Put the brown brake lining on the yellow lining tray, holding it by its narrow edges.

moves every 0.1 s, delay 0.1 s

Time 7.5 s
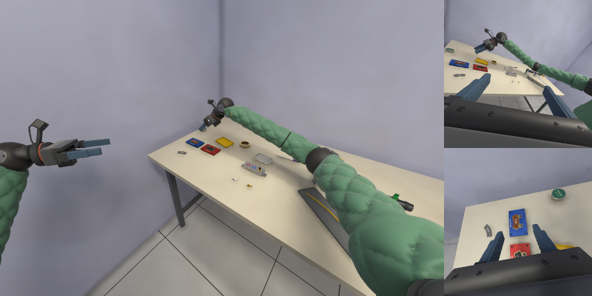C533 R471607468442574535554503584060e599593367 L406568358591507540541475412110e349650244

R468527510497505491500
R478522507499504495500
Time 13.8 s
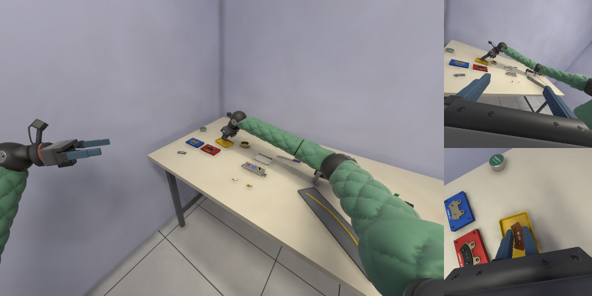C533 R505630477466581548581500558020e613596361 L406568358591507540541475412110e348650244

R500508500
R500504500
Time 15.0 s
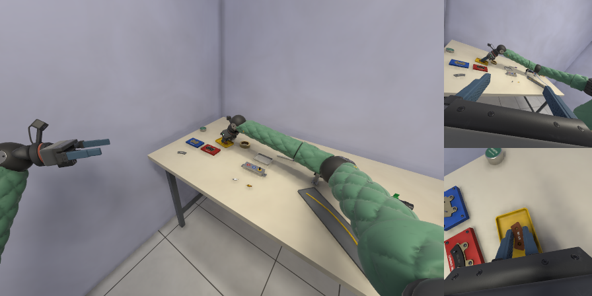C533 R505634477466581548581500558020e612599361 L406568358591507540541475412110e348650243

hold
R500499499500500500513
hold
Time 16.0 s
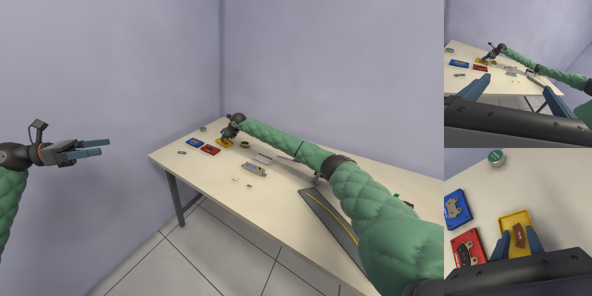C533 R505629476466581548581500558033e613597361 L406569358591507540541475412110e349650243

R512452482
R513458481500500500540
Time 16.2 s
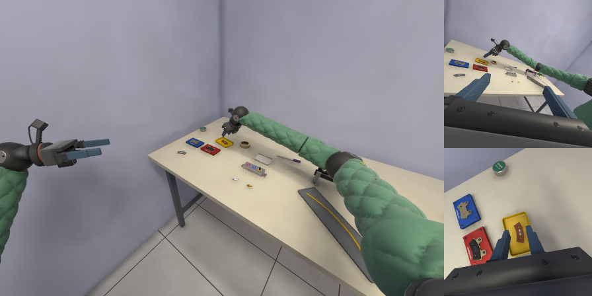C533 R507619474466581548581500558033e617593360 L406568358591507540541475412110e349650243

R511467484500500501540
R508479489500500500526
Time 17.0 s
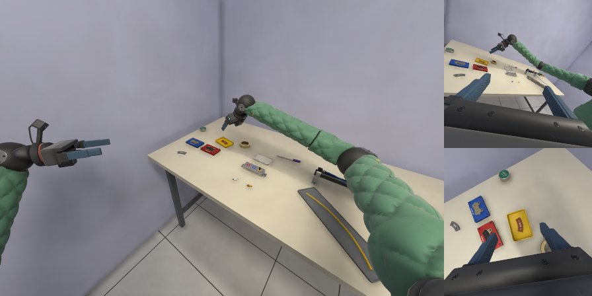C533 R512604467466581548582500558088e623587359 L406569358591507540541475412110e348650244

hold
hold
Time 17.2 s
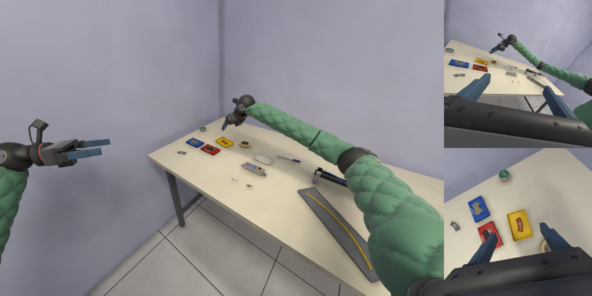C533 R512604467466581548582500558088e623587359 L406568358591507540541475412110e348650244

hold
R500498499
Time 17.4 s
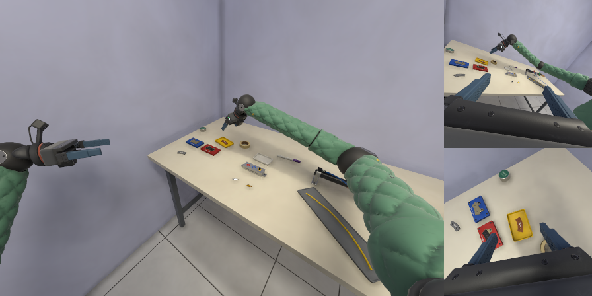C533 R512604467466581548582500558088e623587359 L406568358591507540541475412110e348650244

hold
hold
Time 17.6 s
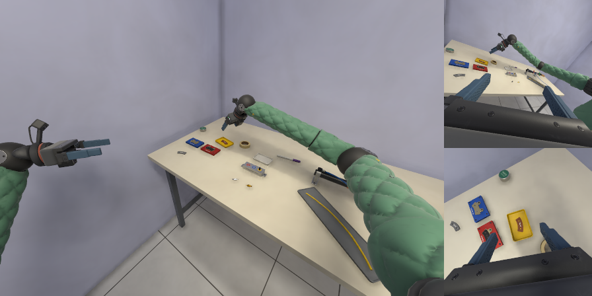C533 R512604467466581548582500558088e623587359 L406568358591507540541475412110e348650244

done
